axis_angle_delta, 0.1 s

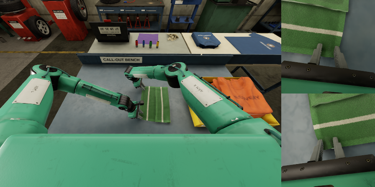R 644 -27 819, -7 -52 -85, -99 12 0, 25. L 386 -3 818, -6 -52 -85, -99 12 -1, 30. Base. Head 0 56. Camera 126 1 1496, 56 0 -83, 0 -100 0

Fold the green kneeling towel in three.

right position: -0.2 0.0 -0.2; rotation: -0.65 0.76 -0.01 0.1; gripper: 2.0
left position: 0.3 0.1 -0.3; rotation: -0.09 0.23 -0.97 0.1; gripper: 2.0
base: 0.0 0.0 0.0
